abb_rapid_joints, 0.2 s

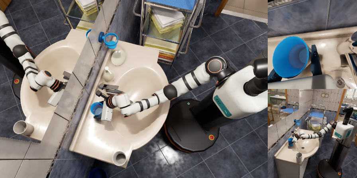R joints 48 7 54 -20 -62 -146, 661 -354 920, 60 -40 -69, -56 -83 0, 68. Torso joints 753. Camera 621 3 1984, -17 -30 -94, -88 48 0
MoveAbsJ [47.9,6.6,53.9,-19.5,-62.0,-146.4], vmax, fine, tool0;
g_MoveTo 68.2;
Set_torso [752.6];

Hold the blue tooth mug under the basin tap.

MoveAbsJ [47.9,6.5,52.9,-19.7,-61.2,-145.9], vmax, fine, tool0;
g_MoveTo 57.9;
